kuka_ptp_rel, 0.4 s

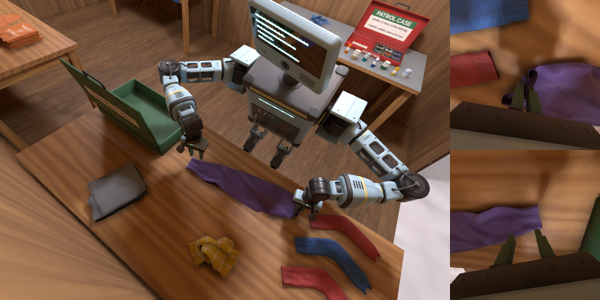R joints 116 49 -93 114 92 -83 52, 453 -202 100, -3 9 -100, 22 -97 -10, 40. L joints 107 73 -97 133 -104 81 74, 355 314 39, -1 1 -100, 22 -98 -1, 7. Torso joints 402. Base. Camera 890 158 941, -53 -26 -81, -58 81 11

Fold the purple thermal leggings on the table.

R: PTP_REL {A1 3.62, A2 -0.76, A3 -3.99, A4 -0.44, A5 -1.08, A6 -0.26, A7 2.32}
L: PTP_REL {A1 0.08, A2 0.02, A3 0.06, A4 0.06, A5 0.06, A6 0.07, A7 0.02}
L: GRIP(6.3)
